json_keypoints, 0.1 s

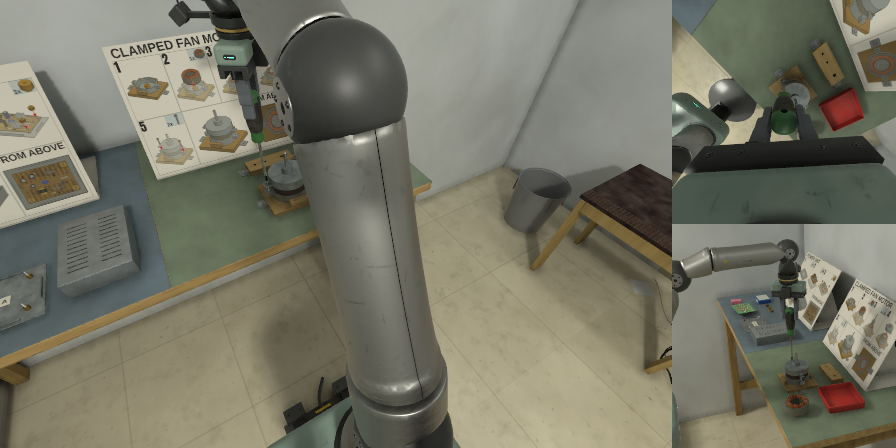R 572 -29 238, 0 0 -100, 84 -54 0, 32. Base. Camera 2 112 540, 59 -33 -74, -48 -88 0
{"arm": {"points": [572.1, -28.9, 358.5, 550.4, -14.5, 238.5, 594.0, -42.6, 238.5]}, "base": [0.0, 0.0, 0.000]}

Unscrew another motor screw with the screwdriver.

{"arm": {"points": [572.2, -28.9, 351.5, 552.4, -18.7, 231.5, 592.0, -38.4, 231.5]}, "base": [0.2, 0.0, 0.000]}
